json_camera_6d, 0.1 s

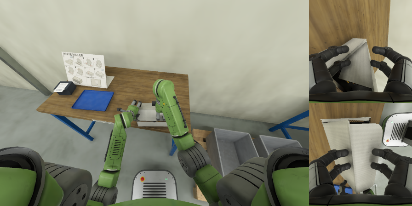R 39 64 668, 0 50 87, 0 87 -50, 48, tips 18 -32 131, 18 32 131, -18 32 131, -18 -32 131. L -128 40 746, 11 -19 98, 31 -93 -22, 47, tips 18 32 130, 18 -32 130, -18 -31 131, -18 31 130. Base. Head 0 52. Camera 727, 0 -62 -79
{"right": {"position": [0.039, 0.064, 0.668], "rotation": [1.000, 0.004, 0.001, -0.003, 0.868, -0.497], "gripper": 0.048, "thumb": [0.018, -0.032, 0.131], "index": [0.018, 0.032, 0.131], "middle": [-0.018, 0.032, 0.131], "ring": [-0.018, -0.032, 0.131]}, "left": {"position": [-0.128, 0.040, 0.746], "rotation": [-0.945, -0.324, 0.042, 0.308, -0.926, -0.217], "gripper": 0.047, "thumb": [0.018, 0.032, 0.130], "index": [0.018, -0.032, 0.130], "middle": [-0.018, -0.031, 0.131], "ring": [-0.018, 0.031, 0.130]}, "base": [0.000, 0.000, 0.000], "head": [0.000, 0.907]}

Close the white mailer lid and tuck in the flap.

{"right": {"position": [0.040, 0.062, 0.669], "rotation": [1.000, 0.004, 0.001, -0.003, 0.868, -0.497], "gripper": 0.048, "thumb": [0.018, -0.032, 0.131], "index": [0.018, 0.032, 0.131], "middle": [-0.018, 0.032, 0.131], "ring": [-0.018, -0.032, 0.131]}, "left": {"position": [-0.128, 0.045, 0.753], "rotation": [-0.946, -0.323, 0.035, 0.308, -0.924, -0.226], "gripper": 0.047, "thumb": [0.018, 0.032, 0.130], "index": [0.018, -0.032, 0.130], "middle": [-0.018, -0.040, 0.133], "ring": [-0.018, 0.027, 0.129]}, "base": [0.000, 0.000, 0.000], "head": [-0.001, 0.907]}
